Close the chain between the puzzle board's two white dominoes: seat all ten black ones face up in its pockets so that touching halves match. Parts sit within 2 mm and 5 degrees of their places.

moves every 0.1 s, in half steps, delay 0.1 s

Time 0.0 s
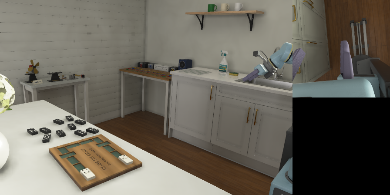C515 R628550542439568540564513576072e689507446

hold
R500494500
R500480500e500482500
R500464500e500464500
R500454500e500456500
R500452500e500458500
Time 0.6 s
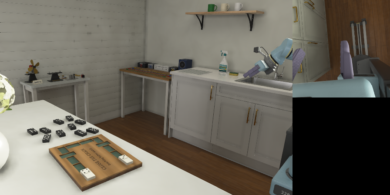C515 R628544542439568540564513576072e689503446

R500454500e500458500
R500464500e500458500
R500480500e501464502
hold
hold
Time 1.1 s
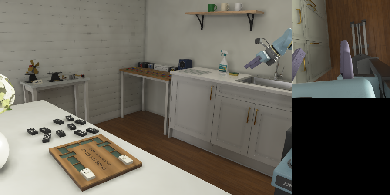C515 R628535542439568540564513576072e689492446

hold
hold
hold
B500498500
B500494500
B500487500
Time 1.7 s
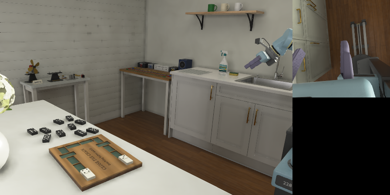C515 R628535542439568540564513576072e689492446

B500480500
B500473500
B499466499
B499460499
B500455499
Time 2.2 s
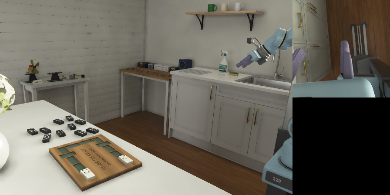C515 R619535550439568540564513576072e681492454

B500450500
B500445500
B500440499
B499437499
B499434499
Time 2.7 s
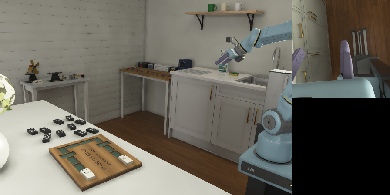C515 R599535570439568540564513575072e660492474

B500432499
B500431499
B500431500
B500431500
B500431499
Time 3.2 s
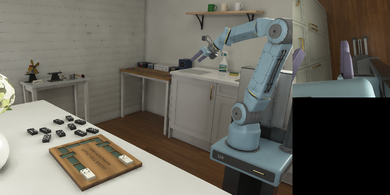C515 R572535596439568540565513575072e634492500

B500432499
B499434499
B500436499
B501440499
B500445499
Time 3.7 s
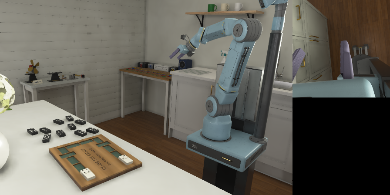C515 R546535622439568541565513575072e607492525

B499450500
B500455500
B501459500
B500465499
B499472499
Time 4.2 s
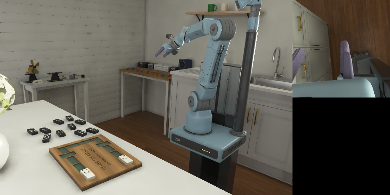C515 R527535641439568541565513575072e588492544

B500479500
B501488500
hold
hold
hold
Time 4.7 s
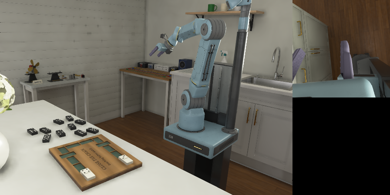C515 R520535648440568541565513575072e581492551

hold
hold
hold
R490508485499494498496
R477518467497486495500
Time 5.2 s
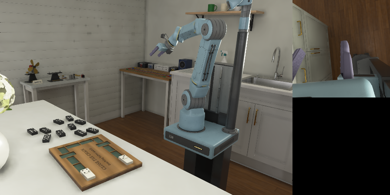C515 R520535647439568541565513575072e581492550

R463528449495478491500
R454538436494472489500
R444544423495466487500
R440548414494464485500
R440550414495464487500
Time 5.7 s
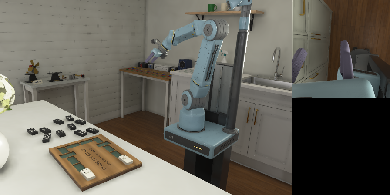C515 R508545630439576522545511589068e583492551

R439548413498462488500
R439548413500462487500
R437548414499462489500
R439548417501462493500
R441546416502462495500
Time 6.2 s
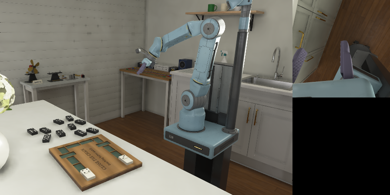C515 R491558607444583500513509599068e582490559

R440546414502464495500
R438546415501464497500
R435548415501464502500
R436546416502464504500
R437546414501462506500
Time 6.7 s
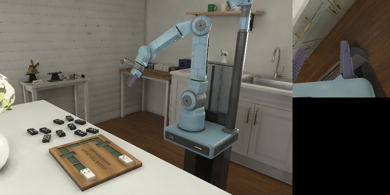C515 R472573581450585482476506597068e567487578

R437544414499464507500
R435544415499464510500e402518574
R433544416497464511500
R434544417493464513500
R436544412493464515500
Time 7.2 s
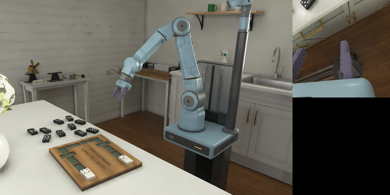C515 R457584560452581466447504585068e546490593

R435544415493466515500
R436544416490464515500
R435544415488464516500
R435542419485466515500
R445538425486468512500
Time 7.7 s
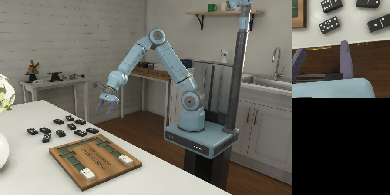C515 R440596536456570444422502563068e514507606

R453534439488474511500
R465524457490482508500
R477516474494488506500
R489508488497494504500
R495502496498498501500
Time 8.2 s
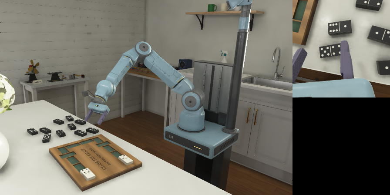C515 R430603523464562431411500546068e494527610

hold
hold
hold
hold
R500520500498500501500
R502536499
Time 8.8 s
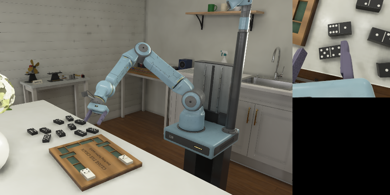C515 R430605522464561430411500546068e493529611

R500534500497502499500
R502520499
R502518499
R500520500500500500491
R502514499
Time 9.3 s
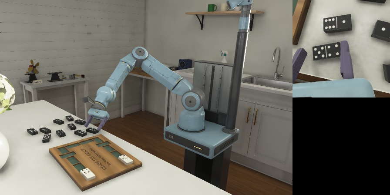C515 R430611522463561430412501547068e490534613

R502506499500500500488
R504500498
R504500498500500500497
hold
hold
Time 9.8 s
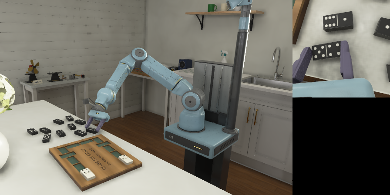C515 R431612522463561429412501547056e489536614

hold
R500486500
R499470498
R498460488502502499500
R492462473502506499500
R484468445501512497500
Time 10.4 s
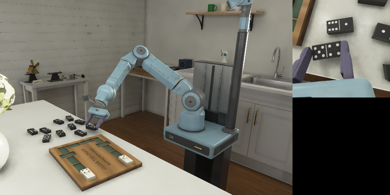C515 R431607521463561430412501548055e492531611

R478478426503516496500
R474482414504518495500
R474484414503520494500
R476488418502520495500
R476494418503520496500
